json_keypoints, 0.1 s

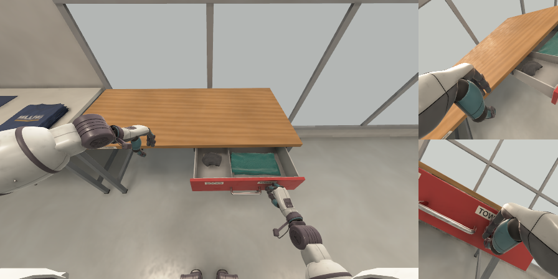R 456 -333 726, 60 10 -79, 80 0 60, 0, tips 20 49 151, 31 64 154, 6 60 153. L 562 294 975, 0 -1 -100, -96 29 -1, 40, tips 21 -27 153, 30 -88 155, 6 -88 154. Base. Head 0 49. Camera 157 0 1499, 66 0 -75, 0 -100 0
{"right": {"points": [384.5, -345.8, 821.6, 448.5, -333.5, 720.4, 464.4, -333.4, 732.5], "thumb": [20.4, 48.7, 151.4], "index": [31.0, 64.1, 154.5], "middle": [6.0, 60.1, 152.8]}, "left": {"points": [561.9, 296.0, 1094.7, 533.5, 303.2, 974.5, 591.2, 285.6, 974.9], "thumb": [21.2, -27.5, 153.0], "index": [29.6, -88.1, 154.9], "middle": [5.9, -88.3, 154.3]}, "base": [0.0, 0.0, 0.000], "head": [0.000, 0.849]}

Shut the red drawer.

{"right": {"points": [431.6, -345.7, 822.3, 495.2, -333.4, 720.7, 511.5, -333.3, 733.0], "thumb": [20.5, 49.3, 151.2], "index": [30.5, 63.3, 154.4], "middle": [5.4, 62.7, 154.0]}, "left": {"points": [562.2, 296.1, 1094.3, 533.6, 303.2, 974.1, 591.6, 285.5, 974.5], "thumb": [21.3, -27.6, 153.0], "index": [29.6, -88.0, 154.9], "middle": [5.4, -88.6, 154.9]}, "base": [-0.1, 0.1, 0.000]}
